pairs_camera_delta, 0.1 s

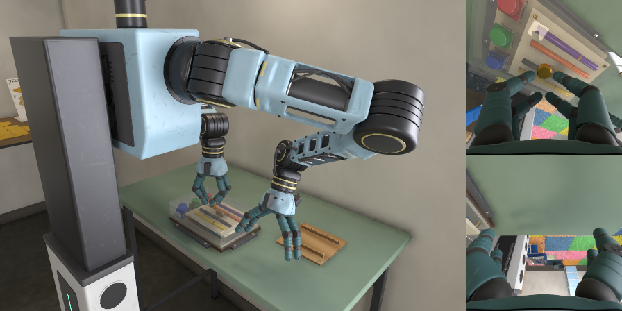R 79 212 806, -28 96 5, 70 25 -67, 112, tips 19 -78 123, 19 78 124, -19 78 124, -19 -78 124. L -65 128 972, -5 96 27, 96 12 -24, 26, tips 18 21 131, 19 -21 131, -19 -10 128, -19 9 128. Base. Camera 557, 0 -94 -35

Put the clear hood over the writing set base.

R: position x=+0 y=+0 z=+0 thumb thumb_x=+0 thumb_y=+0 thumb_z=+0 index index_x=+0 index_y=+0 index_z=+0 middle middle_x=+0 middle_y=+0 middle_z=+0 ring ring_x=+0 ring_y=+0 ring_z=+0 | L: position x=+0 y=-36 z=-14 grip=+18 thumb thumb_x=+0 thumb_y=+9 thumb_z=+0 index index_x=+0 index_y=-8 index_z=+0 middle middle_x=+0 middle_y=-17 middle_z=+3 ring ring_x=+0 ring_y=+18 ring_z=+3 | base forward=+0 left=+0 turn_left=+0.0
